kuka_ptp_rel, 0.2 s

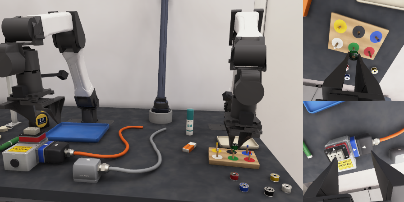R joints 0 26 73 82 88 3, 398 -294 117, -3 3 -100, 7 100 3, 75. L joints 10 20 95 65 88 9, 367 236 60, -1 -3 -100, 2 100 -3, 19. Camera 1026 85 327, -97 -12 -23, -12 99 0

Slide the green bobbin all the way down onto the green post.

L: PTP_REL {A1 0.00, A2 0.00, A3 0.33, A4 -0.58, A5 0.00, A6 0.00}
L: GRIP(14.2)
